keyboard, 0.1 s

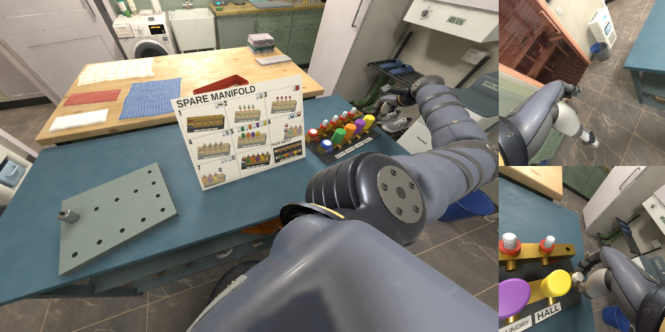R 557 455 614, 0 100 1, 20 -1 98, 14, tips 16 33 124, 23 62 125, 7 61 125, -10 43 55, -22 42 51. L -568 286 -297, 0 100 0, 96 0 -27, 96, tips 15 12 123, 21 -106 124, 4 -106 125, -12 -107 122, -28 -104 102. Base. Head -45 52. Camera 525, 0 79 61, 100 0 0

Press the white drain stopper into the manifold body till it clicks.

R> f4 x14
